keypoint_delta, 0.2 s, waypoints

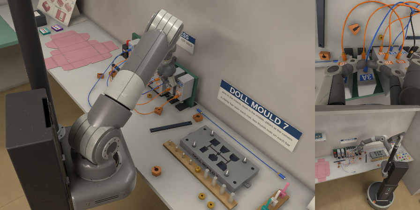R 97 950 1266, 7 96 28, -63 -18 76, 0, tips 0 -14 160, 30 123 158, 0 8 162, -30 126 155. Base. Camera 1107, 4 66 75, 100 -6 0

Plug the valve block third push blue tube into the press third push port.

R512495506504498500504499501t500513491i500503497m500481487r500500500 B500500500
